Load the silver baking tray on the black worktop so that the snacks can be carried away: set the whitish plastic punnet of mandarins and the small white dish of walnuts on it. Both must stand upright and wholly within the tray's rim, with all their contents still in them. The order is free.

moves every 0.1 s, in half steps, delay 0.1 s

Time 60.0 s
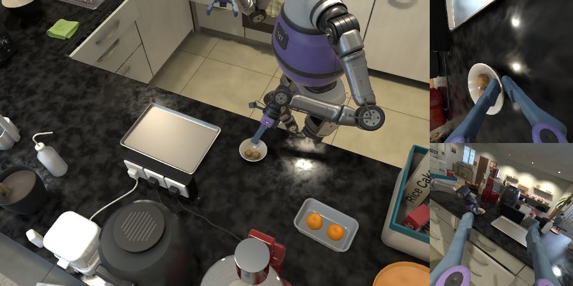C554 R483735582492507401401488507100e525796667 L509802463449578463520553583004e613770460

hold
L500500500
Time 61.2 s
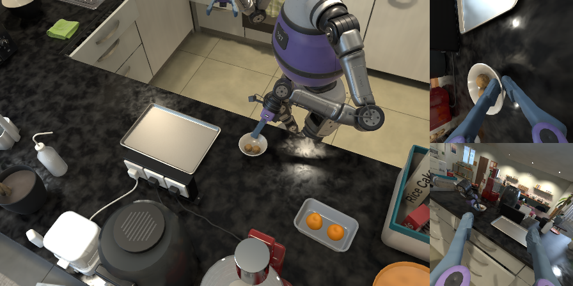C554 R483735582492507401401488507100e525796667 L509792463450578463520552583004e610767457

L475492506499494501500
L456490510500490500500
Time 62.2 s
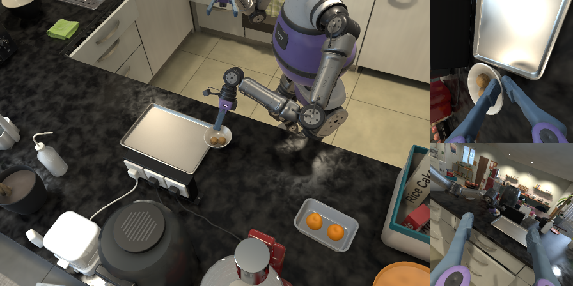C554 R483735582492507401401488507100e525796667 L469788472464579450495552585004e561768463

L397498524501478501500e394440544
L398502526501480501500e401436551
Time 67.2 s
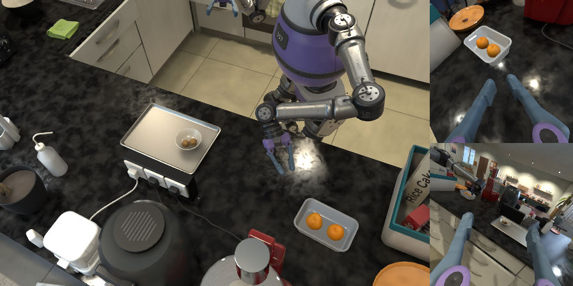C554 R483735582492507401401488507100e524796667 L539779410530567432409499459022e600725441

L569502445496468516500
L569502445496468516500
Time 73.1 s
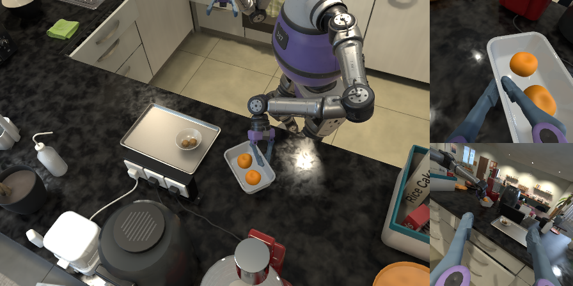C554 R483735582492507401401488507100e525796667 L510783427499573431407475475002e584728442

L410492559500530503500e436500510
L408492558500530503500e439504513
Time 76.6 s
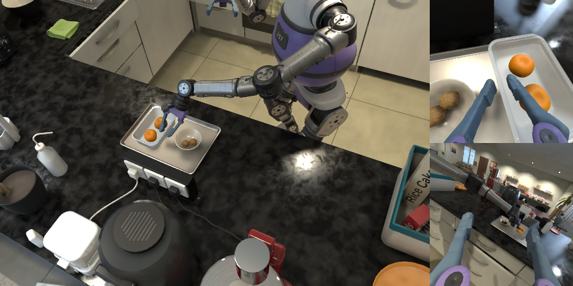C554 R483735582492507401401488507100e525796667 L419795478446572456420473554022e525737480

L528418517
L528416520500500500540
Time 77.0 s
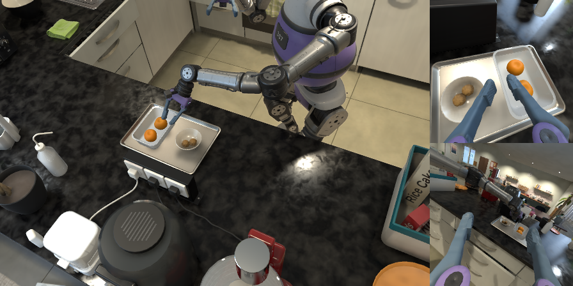C554 R483735582492507401401488507100e525796667 L425777481446572456421473554022e528729473

L513458510500500497540e506474492
L507476504500500500540e503480494
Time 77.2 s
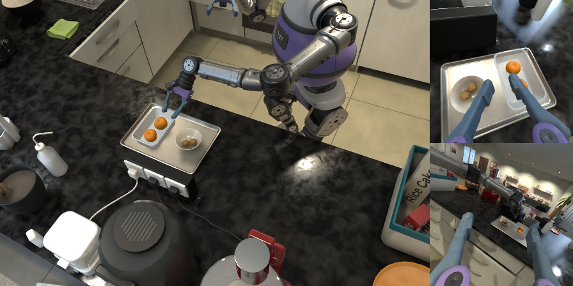C554 R483735582492507401401488507100e525796667 L427771483446572457420473554054e529726472

L503490503500500500538
hold
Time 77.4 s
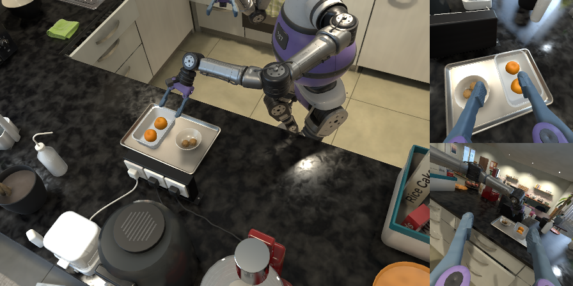C554 R483735582492507401401488507100e525796667 L428769483446572457420473554074e529725472

hold
hold
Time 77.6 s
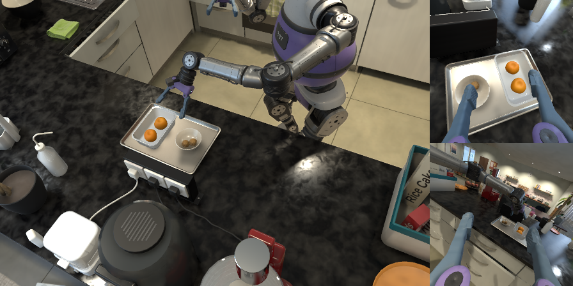C554 R483735582492507401401488507100e525796667 L428769483446572457420473554100e529725472

hold
hold
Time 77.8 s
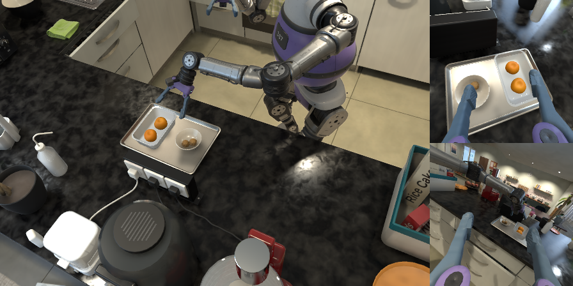C554 R483735582492507401401488507100e525796667 L428769483446572457420473554100e529725472

hold
hold
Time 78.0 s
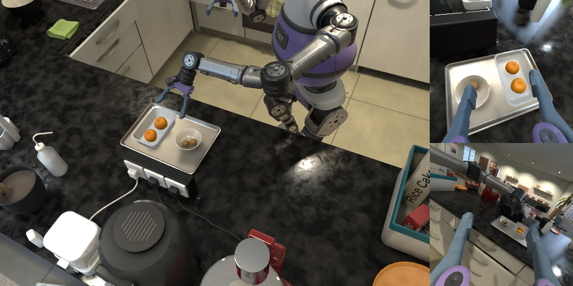C554 R483735582492507401401488507100e525796667 L428769483446572457420473554100e529725472

hold
hold
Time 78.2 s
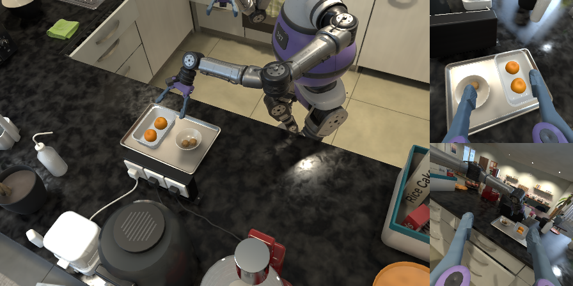C554 R483735582492507401401488507100e525796667 L428769483446572457420473554100e529725472

hold
hold
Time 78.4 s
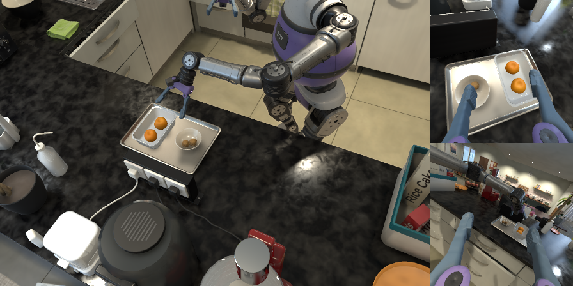C554 R483735582492507401401488507100e525796667 L428769483446572457420473554100e529725472

done
